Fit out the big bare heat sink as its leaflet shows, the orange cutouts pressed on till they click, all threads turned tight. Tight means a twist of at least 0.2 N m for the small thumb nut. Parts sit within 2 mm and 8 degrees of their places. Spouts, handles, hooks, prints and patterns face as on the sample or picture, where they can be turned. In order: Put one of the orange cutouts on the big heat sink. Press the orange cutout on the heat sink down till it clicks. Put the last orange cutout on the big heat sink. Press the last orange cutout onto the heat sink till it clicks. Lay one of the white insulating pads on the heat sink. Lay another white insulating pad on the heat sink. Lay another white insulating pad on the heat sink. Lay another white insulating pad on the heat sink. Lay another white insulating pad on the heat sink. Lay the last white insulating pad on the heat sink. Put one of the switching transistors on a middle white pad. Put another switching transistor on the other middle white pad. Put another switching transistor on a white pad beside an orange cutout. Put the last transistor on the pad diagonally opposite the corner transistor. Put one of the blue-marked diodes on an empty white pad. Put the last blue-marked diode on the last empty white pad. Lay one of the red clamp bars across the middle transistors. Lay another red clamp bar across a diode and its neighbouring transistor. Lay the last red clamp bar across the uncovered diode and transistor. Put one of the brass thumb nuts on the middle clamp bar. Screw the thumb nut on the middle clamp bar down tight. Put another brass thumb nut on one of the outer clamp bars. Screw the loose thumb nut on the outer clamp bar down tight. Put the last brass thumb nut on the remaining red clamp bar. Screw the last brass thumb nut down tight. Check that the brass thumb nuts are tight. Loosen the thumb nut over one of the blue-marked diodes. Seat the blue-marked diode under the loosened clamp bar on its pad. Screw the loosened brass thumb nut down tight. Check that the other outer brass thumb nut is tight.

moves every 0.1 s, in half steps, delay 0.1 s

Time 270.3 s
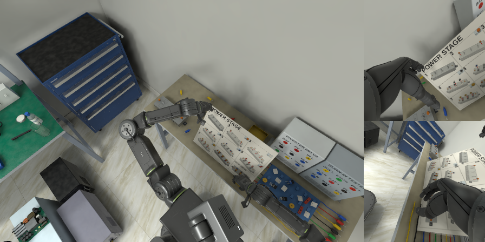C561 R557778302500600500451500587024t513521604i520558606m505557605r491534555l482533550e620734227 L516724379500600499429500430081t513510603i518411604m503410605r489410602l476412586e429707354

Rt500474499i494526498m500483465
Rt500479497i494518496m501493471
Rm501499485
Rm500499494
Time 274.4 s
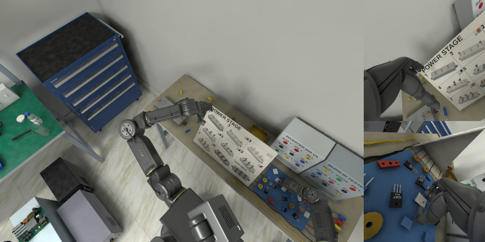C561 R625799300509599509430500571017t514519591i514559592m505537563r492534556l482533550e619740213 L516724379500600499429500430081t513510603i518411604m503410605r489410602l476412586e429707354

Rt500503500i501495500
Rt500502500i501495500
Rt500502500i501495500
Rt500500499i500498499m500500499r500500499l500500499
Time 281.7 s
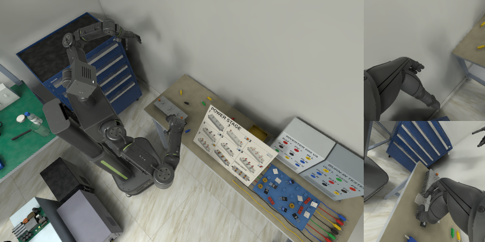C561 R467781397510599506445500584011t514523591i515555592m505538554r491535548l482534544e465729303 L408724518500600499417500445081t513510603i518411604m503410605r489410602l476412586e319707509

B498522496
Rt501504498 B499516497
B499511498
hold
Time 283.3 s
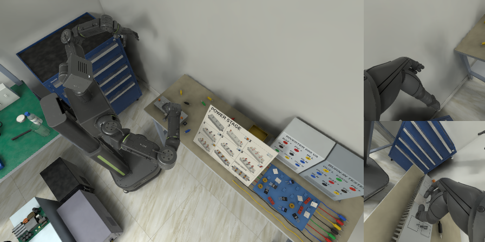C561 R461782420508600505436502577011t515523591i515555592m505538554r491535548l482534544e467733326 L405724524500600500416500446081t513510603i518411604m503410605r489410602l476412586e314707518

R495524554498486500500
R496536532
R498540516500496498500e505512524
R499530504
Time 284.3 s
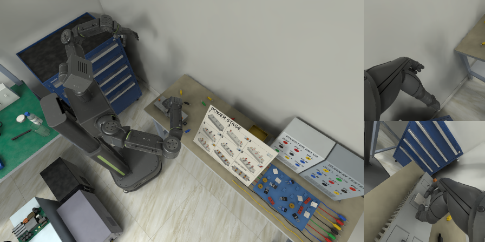C561 R460789430508600503430503571011t515523591i515555592m505538554r491535548l482534544e472737341 L404724524500600500416500446081t513510603i518411604m503410605r489410602l476412586e314707518

hold
R499504498
R499504498
R499504498
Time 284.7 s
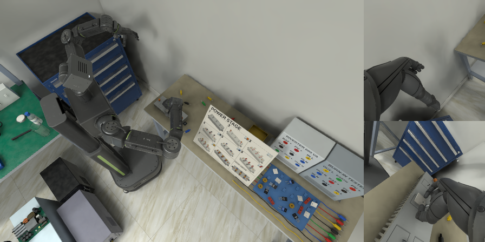C561 R461790430507600504430502571011t515523591i515555592m505538554r491535548l482534544e472738341 L404724524500600500416500446081t513510603i518411604m503410605r489410602l476412586e314707518

R499504498
hold
hold
hold
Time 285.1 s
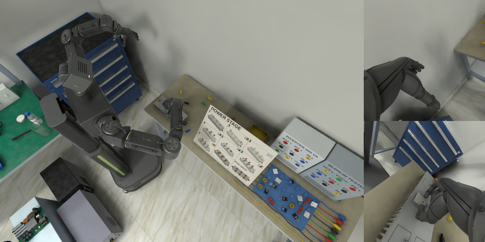C561 R461790430507600504430502571011t515523591i515555592m505538554r491535548l482534544e471738340 L404724524500600500416500446081t513510603i518411604m503410605r489410602l476412586e314707518

R498504500
R498508500
R498510500
R499510498
hold
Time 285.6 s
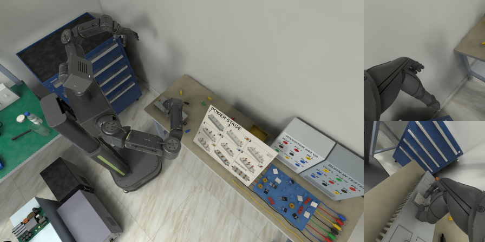C561 R461791430507600504430502571011t515523591i515554592m505538554r491535548l482534544e471738341 L404724524500600500416500446081t513510603i518411604m503410605r489410602l476412586e314707518

Rt500503498i501495498
Rt500501500i500498500
Rt500499500i500501500
Rt500498500i500502500
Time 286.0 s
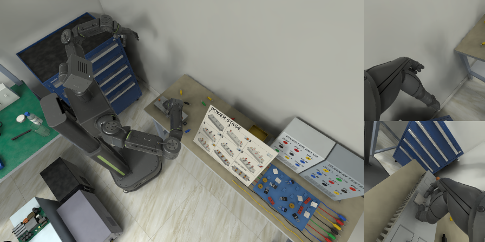C561 R461792430507600504430502571011t515523591i515555592m505538554r491535548l482534544e471739340 L404724524500600500416500446081t513510603i518411604m503410605r489410602l476412586e314707518

Rt500497500i500503500
Rt499496500i499505500m500500501r500500501l500500501
Ri499506500
hold
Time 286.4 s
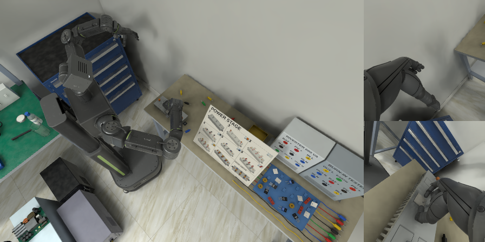C561 R461792430507600504430502571015t515519591i515557592m505538554r491535548l482534544e471739340 L404724524500600499416500446081t513510603i518411604m503410605r489410602l476412586e314707518

Ri499504500
R500494500
R500486500
R498468500i500499500m500499501r500499501l500500501
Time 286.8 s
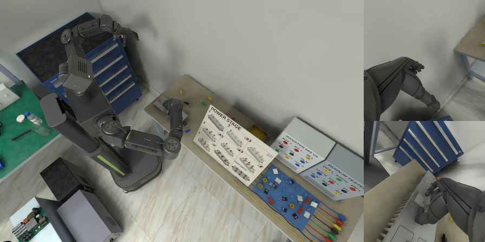C561 R461792430507600504430502571020t514518591i513563592m505538555r491535549l482534545e471739341 L404724524500600500416500446081t513510603i518411604m503410605r489410602l476412586e314707518

R499452498t500501500i500498500m500499504r500498503
R495442495m500499505l500500501
R493442494i500498500m500500505r500499503l501498503
R484450490
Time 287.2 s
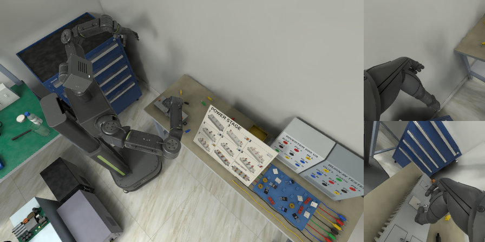C561 R461787430507600504430502571018t514518591i514562592m505537558r491534551l481534545e472736340 L404724524500600499416500446081t513510603i518411604m503410605r489410602l476412586e314707518

R475462484m500500502r500500502l501499503
R463476475r500500502
R452488468
R447494465l500500501
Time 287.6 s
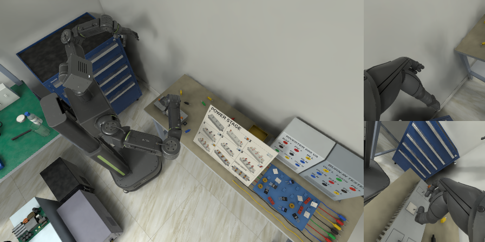C561 R457779428507600504430502571017t514519591i514560592m505537562r491533554l482533549e471734337 L404724524500600499416500446081t513510603i518411604m503410605r489410602l476412586e314707518

R447498465e491490469
R463498475
R481500485
R493500494
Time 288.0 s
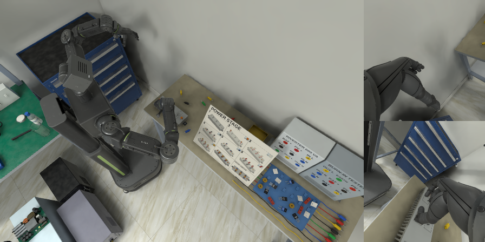C561 R449778422507600504430502571017t514519591i514560592m505537562r491533555l482533550e470732332 L404724524500600499416500446081t513510603i518411604m503410605r489410602l476412586e314707518

hold
hold
R499490498
R499482498
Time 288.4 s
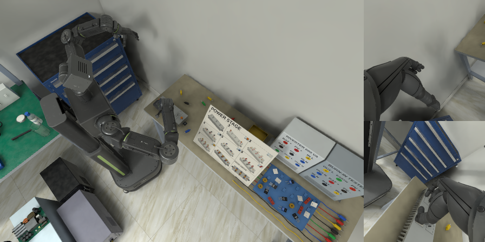C561 R448778422507600504430502571017t514519591i514560592m505537562r491533555l482533550e470732332 L404724524500600499416500446081t513510603i518411604m503410605r489410602l476412586e314707518

R500472498
R500472500
R500478500
hold
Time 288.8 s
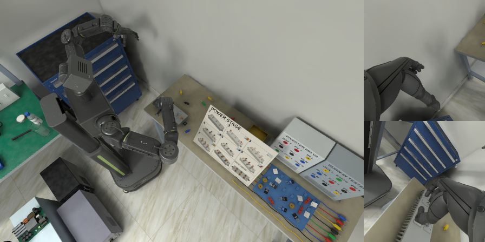C561 R448774422507600504430502571017t514519591i514560592m505537562r491533555l482533550e470731332 L404724524500600500416500446081t513510603i518411604m503410605r489410602l476412586e314707518

hold
R499498498
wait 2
B500497500
B500492501
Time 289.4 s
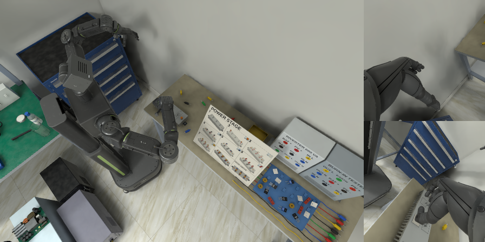C561 R448773422507600504430502571017t514519591i514560592m505537562r491533555l482533550e470730332 L404724524500600500416500446081t513510603i518411604m503410605r489410602l476412586e314707518

B501485502
B501479504
B502473504
B502468505
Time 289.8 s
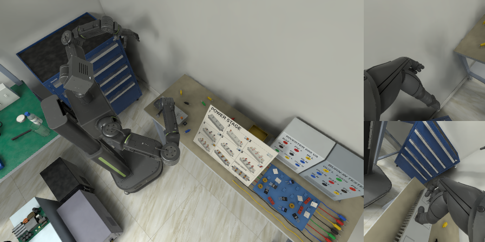C561 R450773419507600504429502571017t514519591i514560592m505537562r491533555l482533550e473730328 L406724522500600499416500445081t513510603i518411604m503410605r489410602l476412586e316707513

B503463505
B503457507
B503452507
B503447508
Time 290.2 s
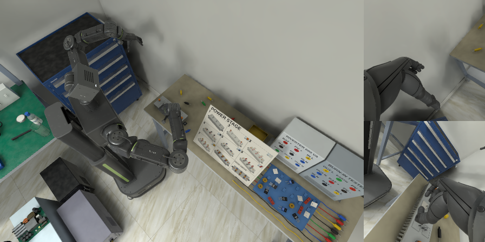C561 R459773408507600504428502570017t514519591i514560592m505537562r491533555l482533550e483730318 L413724510500600499417500444081t513510603i518411604m503410605r489410602l476412586e323707501

B503443509
B504438510
B504435510
B505431510
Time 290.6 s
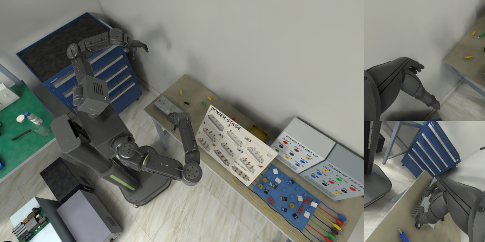C561 R472773392507600504426502568017t514519591i514560592m505537562r491533555l482533550e499730303 L424724492500600499419500442081t513510603i518411604m503410605r489410602l476412586e334707482

B505429511
B505426511
B504424511
B505423512
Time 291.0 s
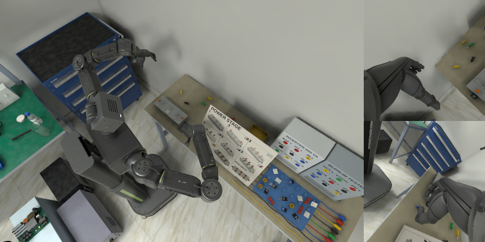C561 R490773373507600504424502565017t514519591i514560592m505537562r491533555l482533550e519730285 L439724471500600499420500439081t513510603i518411604m503410605r489410602l476412586e349707458

B505422512
B505421512
B505421512
B506422512
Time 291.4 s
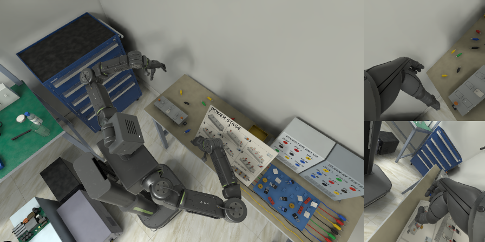C561 R510773352506600504422502563017t514519591i514560592m505537562r491533555l482533550e541730264 L455724448500600499422500437081t513510603i518411604m503410605r489410602l476412586e366707432

B506422512
B505423512
B505425511
B504428511
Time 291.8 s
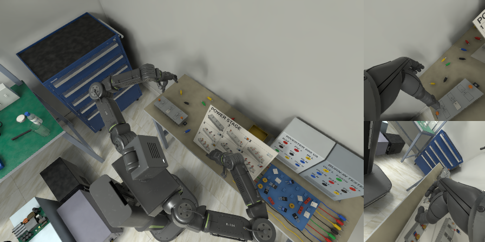C561 R531773331506600505420502560017t514519591i514560592m505537562r491533555l482533550e565730246 L473724426500600499425500434081t513510603i518411604m503410605r489410602l476412586e384707407

B504431510
B504434510
B504438509
B504442509
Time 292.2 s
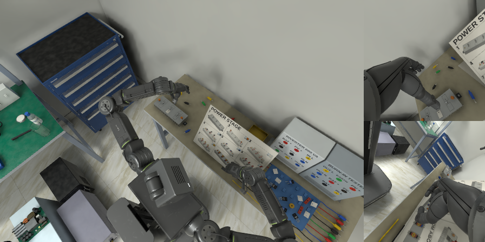C561 R550773313506600505418502558017t514519591i514560592m505537562r491533555l482533550e587730229 L489724407500600500427500432081t513510603i518411604m503410605r489410602l476412586e401707385

B504446509
B503450508
B503456507
B502461506
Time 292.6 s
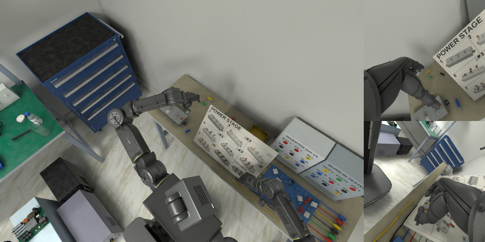C561 R563773302506600505417502556017t514519591i514560592m505537562r491533555l482533550e604730217 L501724393500600500428500430081t513510603i518411604m503410605r489410602l476412586e414707368

B502467505
B501472504
B501478503
B501484502
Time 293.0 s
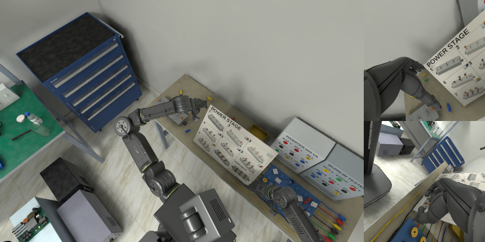C561 R575773292506600505416502555017t514519591i514560592m505537562r491533555l482533550e615730209 L511724382500600500429500429081t513510603i518411604m503410605r489410602l476412586e423707357

B501490502
hold
hold
hold
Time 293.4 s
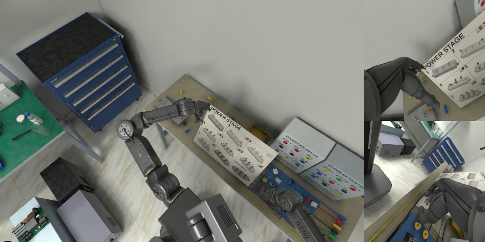C561 R578773289506600505416502554017t514519591i514560592m505537562r491533555l482533550e619730206 L514724379500600500430500429081t513510603i518411604m503410605r489410602l476412586e426707354

hold
hold
R503500499
R513506509t500495500i500504500
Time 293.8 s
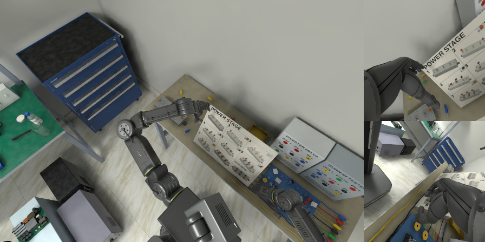C561 R578773289506600505416502554017t514519591i514560592m505537562r491533555l482533550e619730206 L513724380500600499430500429081t513510603i518411604m503410605r489410602l476412586e426707354

R527512522
R550522543503498499500
R571530559i500501499
R590538575504498500500
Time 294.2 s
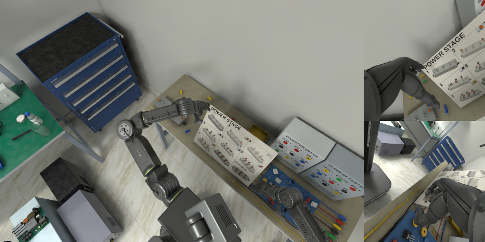C561 R582775293506600505416502554023t514514591i514564592m505537562r491533555l482533550e619731209 L513724380500600500430500429081t513510603i518411604m503410605r489410602l476412586e426707354

R603544586504498500500
R609548591505496498500t499500500e495522587
R608550593
R601544585506498496500
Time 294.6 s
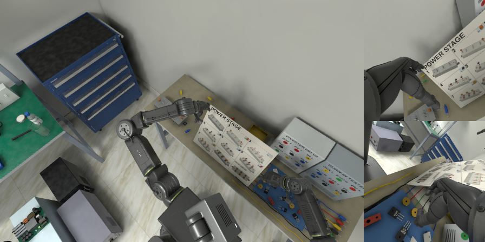C561 R596781305505600507415501553024t514514591i514564591m505537562r491533555l482533550e619736220 L513724380500600500430500429081t513510603i518411604m503410605r489410602l476412586e426707354

R588538574
R570530557506498496500
R549520540
R527512522
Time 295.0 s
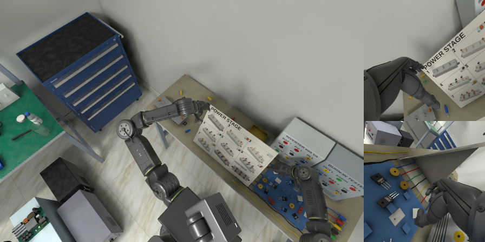C561 R613788319505599509414500551023t513514591i514564591m505537562r491533555l482533550e616739235 L513724380500600500430500429081t513510603i518411604m503410605r489410602l476412586e426707354

hold
R504500502
hold
hold
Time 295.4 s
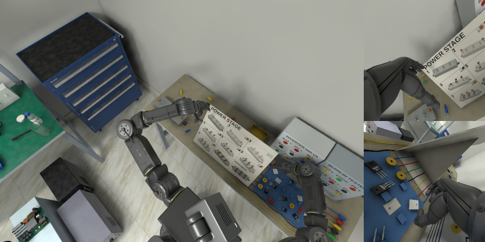C561 R618791324506599511414500551023t513514591i514564591m505537562r491533555l482533550e615740239 L513724380500600499430500429081t513510603i518411604m503410605r489410602l476412586e426707354

R499508497
R499518497
R498528499
R500530500
R498530499
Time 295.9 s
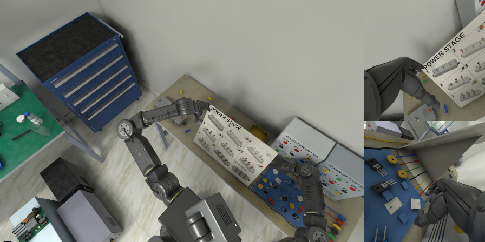C561 R618793324506599511414500551023t513514591i514564591m505537562r491533555l482533550e614741240 L513724380500600499430500429081t513510603i518411604m503410605r489410602l476412586e426707354

R499528497
R499522497
R499514497
hold
